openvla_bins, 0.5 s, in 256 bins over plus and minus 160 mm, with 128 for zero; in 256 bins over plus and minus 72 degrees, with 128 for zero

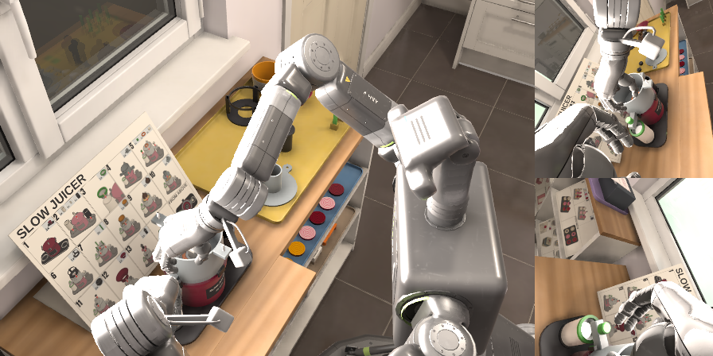R -153 158 1078, -5 53 85, -97 16 -16, 32, tips 15 23 125, 24 70 125, 7 70 125, -10 40 66, -22 40 58. L -149 227 882, 0 67 74, 7 74 -67, 30, tips 15 -25 124, 24 -69 125, 6 -69 125, -10 -40 66, -21 -39 60. Base. Camera 1957, 0 -68 -74

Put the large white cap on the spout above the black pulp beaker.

165 78 172 124 134 134 86 128 128 128 128 128 128 128 128 128 128 128 128 129 128 129 128 127 128 128 128 128 79 128 128 128 128 128 128 128 128 128 128 128 128 128 128 128 128 128 128
